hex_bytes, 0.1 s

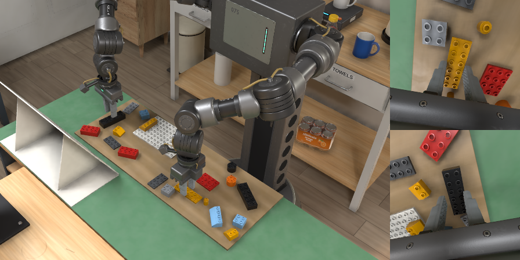R -275 1111 1348, 0 100 0, -66 -1 75, 29. L 8 1138 1009, 0 100 0, 66 0 75, 29. Base. Camera 1172, 2 66 75, 100 -3 0

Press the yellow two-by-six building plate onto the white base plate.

800800800800800800BB87FD7FF815800800800BD9800800800
